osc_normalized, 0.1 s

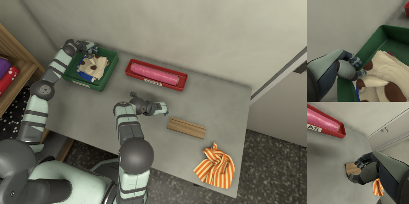R 483 -194 136, -1 0 -100, 63 -77 0, 33, tips 12 17 104, 18 62 105, 3 62 105, -11 62 102. L 740 314 68, 4 0 -100, -100 0 -4, 19, tips 12 -24 104, 18 -55 105, 3 -56 105, -11 -56 102. Base. Camera 177 -281 957, 39 15 -91, 34 -94 -1

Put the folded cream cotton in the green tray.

[0.000, 0.000, 0.000, 0.000, 0.000, 0.000, 0.18, 0.000, 0.000, 0.000, 0.000, 0.000, 0.000, 0.000, 0.000, 0.000, 0.000, 0.000, 0.000, -0.009, -0.001, 0.058, 0.004, -0.004, 0.001, 0.42, 0.000, 0.000, 0.000, 0.000, -0.008, 0.000, 0.000, 0.000, 0.000, 0.000, 0.000, 0.000, 0.000, 0.000, 0.000]
